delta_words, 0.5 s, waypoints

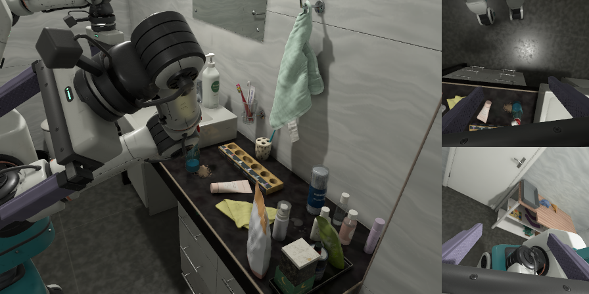R -269 219 293, -85 52 -12, -41 -49 77, 128. L -316 349 901, 0 100 0, -72 0 69, 128. Base. Camera 778, 2 52 85, 100 -3 0

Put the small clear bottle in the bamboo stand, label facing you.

R up 18 away 147 tipnear 3 cw 14 tipleft 11 L right 0
